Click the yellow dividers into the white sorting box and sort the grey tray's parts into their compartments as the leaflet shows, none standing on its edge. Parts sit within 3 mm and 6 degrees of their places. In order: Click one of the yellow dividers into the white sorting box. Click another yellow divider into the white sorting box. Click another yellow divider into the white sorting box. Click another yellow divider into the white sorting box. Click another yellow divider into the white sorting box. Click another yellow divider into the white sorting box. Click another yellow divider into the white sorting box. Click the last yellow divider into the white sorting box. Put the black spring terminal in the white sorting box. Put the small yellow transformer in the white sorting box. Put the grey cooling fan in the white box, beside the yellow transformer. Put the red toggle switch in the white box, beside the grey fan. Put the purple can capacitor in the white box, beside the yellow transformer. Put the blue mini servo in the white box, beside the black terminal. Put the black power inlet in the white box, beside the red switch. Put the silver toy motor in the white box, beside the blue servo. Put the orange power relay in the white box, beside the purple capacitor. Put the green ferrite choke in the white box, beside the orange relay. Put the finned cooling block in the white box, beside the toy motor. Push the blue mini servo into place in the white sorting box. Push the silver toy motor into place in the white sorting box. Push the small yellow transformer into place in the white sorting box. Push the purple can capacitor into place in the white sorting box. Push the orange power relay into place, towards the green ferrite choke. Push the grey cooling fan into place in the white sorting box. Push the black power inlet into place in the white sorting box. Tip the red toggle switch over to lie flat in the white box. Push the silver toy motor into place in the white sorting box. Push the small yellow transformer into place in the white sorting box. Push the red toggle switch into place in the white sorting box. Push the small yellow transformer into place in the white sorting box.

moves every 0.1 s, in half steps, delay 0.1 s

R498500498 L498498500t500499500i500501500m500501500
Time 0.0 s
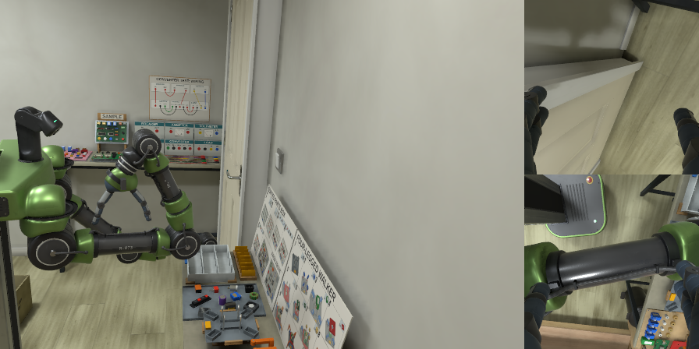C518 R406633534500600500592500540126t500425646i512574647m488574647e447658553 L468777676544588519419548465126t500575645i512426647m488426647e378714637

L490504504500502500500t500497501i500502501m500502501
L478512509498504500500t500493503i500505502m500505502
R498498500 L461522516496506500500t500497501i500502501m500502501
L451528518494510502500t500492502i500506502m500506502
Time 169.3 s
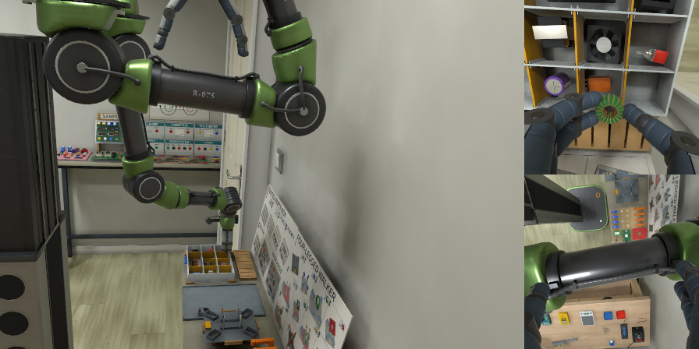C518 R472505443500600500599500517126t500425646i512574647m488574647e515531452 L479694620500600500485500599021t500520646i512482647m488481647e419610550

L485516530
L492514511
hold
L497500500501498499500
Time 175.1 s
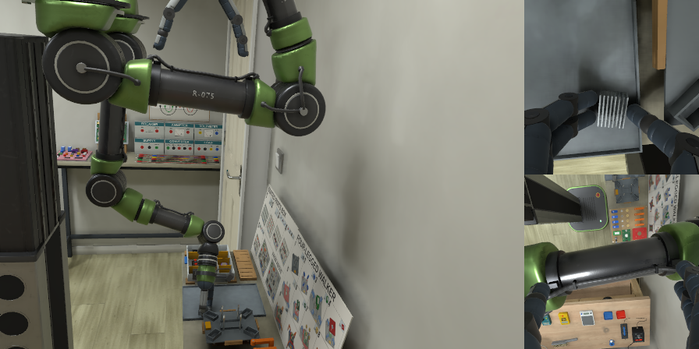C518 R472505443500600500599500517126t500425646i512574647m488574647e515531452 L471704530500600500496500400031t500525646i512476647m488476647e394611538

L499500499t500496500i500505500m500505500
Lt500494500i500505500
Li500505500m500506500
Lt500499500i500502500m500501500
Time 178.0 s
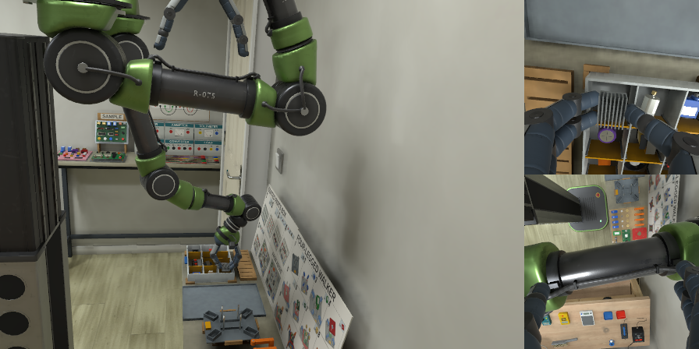C518 R472505443500600500599500517126t500425646i512574647m488574647e515531452 L483697585500600499402500482023t500521645i512480647m488480647e429608551

hold
L499498499501500501500
hold
hold
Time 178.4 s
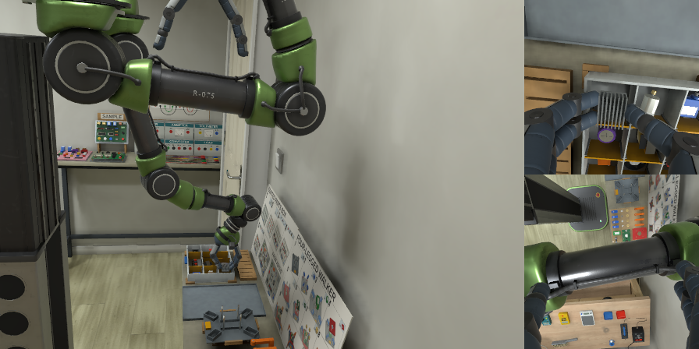C518 R472505443500600500599500517126t500425646i512574647m488574647e515531452 L483697585500600500402499482023t500521645i512480647m488480647e429608551

L501498499
L503500497500502500500t500494498i500506498m500506498
Lt500498499i500502499m500502499
Lt500501500i500499500m500499500
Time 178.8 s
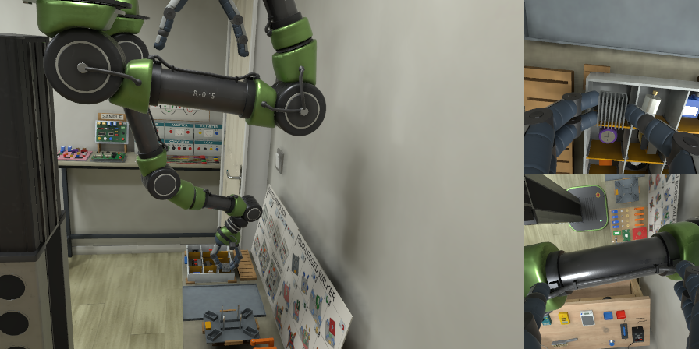C518 R472505443500600500599500517126t500425646i512574647m488574647e515531452 L483697585499600500402499482024t500521645i512480647m488480647e430608552

L499498499t500502500i500498500m500498500
Lt500503500i500496500m500497500
Lm500497500
Li500497500m500497500
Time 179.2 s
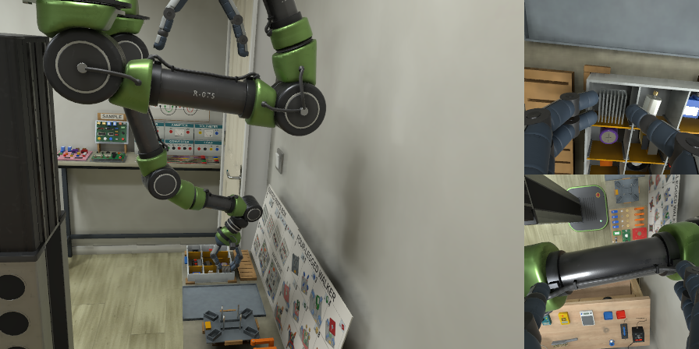C518 R472505443500600500599500517126t500425646i512574647m488574647e515531452 L483697585499600500402499482030t500524645i512477647m488477647e430608552

hold
L499496499500500497500t500503500i500497500m500496500
L497484497504500493500m500497500
L496472499507498487500t500504501i500497500m500496500
L493466501508494486500t500505501i500496500m500496500
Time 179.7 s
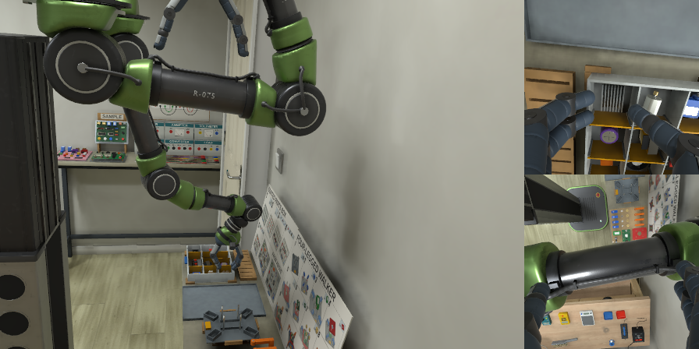C518 R472505443500600500599500517126t500425646i512574647m488574647e515531452 L484696585502600501402502482036t500527645i512474647m488473647e426609550

L490470504506486486500t500504500
L489478506501480487500t500505500i500495500m500495500
L487486507500474489500t500503500i500497500m500497500
L487490510499470490500t500506500i500494500m500495500
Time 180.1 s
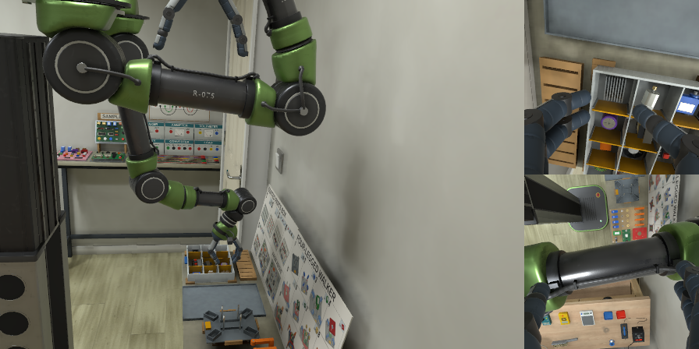C518 R471505443500600500599500517126t500425646i512574647m488574647e515531452 L482691586510599504404511474046t500532646i512469647m488469647e420610547

L487492510499468490500t500503500i500497500m500497500
L487490510499468490500t500506500i500493500m500494500
L487490510497468489500t500503500i500497500m500497500
L486490511497470489500t500507500i500493500m500493500
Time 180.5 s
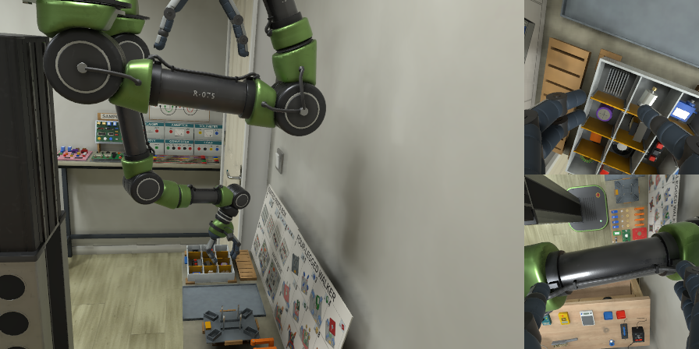C518 R472505443500600500599500517126t500425646i512574647m488574647e515531452 L481690588515599506411516457054t500536646i512465647m488465647e417611546

L485490510496470490500t500503500i500497500m500496500
L486490511496470490500t500507500i500493500m500493500
L487490510496468490500t500503500i500496500m500496500
L487492510496470490500t500507500i500493500m500493500
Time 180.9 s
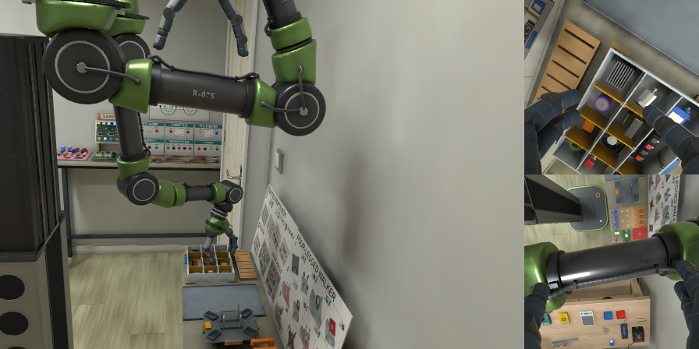C518 R472505443500600500599500517126t500425646i512574647m488574647e515531452 L478688590520598507424520439068t500543646i512458647m488458647e413611545

L487492510494470492500t500504500i500496500m500496500
L486490511493470490500t500507500i500493500m500493500
L486490509493470490500m500496500
L486490509493470490500t500506500i500493500m500493500
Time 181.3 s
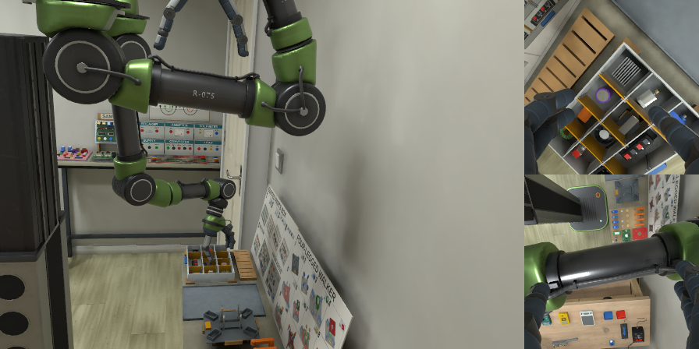C518 R472505443500600500599500517126t500425646i512574647m488574647e515531452 L476686592525597508438522424080t500550646i512452647m488452647e411611543

L487492510494470492500
L486492511491470492500t500506500i500494500m500494500
L486492511491470492500t500505499i500495499m500495499
L487490510491470492500t500506499i500494499m500494499
